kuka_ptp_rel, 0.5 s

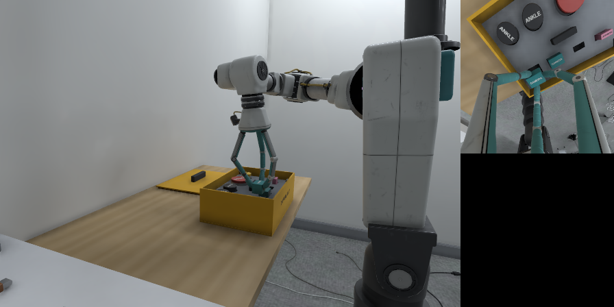R joints 101 53 -89 131 -80 97 44, 319 -161 123, -10 -7 -99, -82 -56 12, 29, tips 0 -21 199, 17 10 199, -19 10 199. Torso joints 282. Base. Camera 79 539 343, 42 -89 -19, -90 -43 2

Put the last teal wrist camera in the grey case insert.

PTP_REL {A1 -3.49, A2 0.27, A3 -1.66, A4 0.50, A5 -4.73, A6 -2.19, A7 -0.81}
GRIP(14.1)
